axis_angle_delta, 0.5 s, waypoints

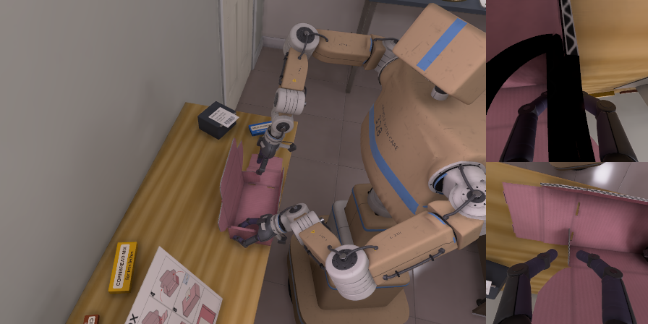R 442 -121 100, 26 -4 -97, 14 99 0, 30, tips 0 -24 146, 0 23 147. L 528 108 30, 78 -14 -61, 23 97 7, 5, tips 0 9 146, 0 -12 145. Base. Camera 546 668 1067, -4 -64 -77, -100 5 1

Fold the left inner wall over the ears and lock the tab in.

right position: 1.4 0.4 -4.3; rotation: -0.01 0.03 -1.00 2.5; gripper: 3.0; thumb: 0.0 0.0 0.0; index: 0.0 0.1 0.0
left position: 0.0 0.0 -0.1; rotation: 0.00 -1.00 -0.07 0.3; gripper: 0.0; thumb: 0.0 -0.7 -0.3; index: 0.0 1.1 -0.4
base: 0.0 0.0 0.0
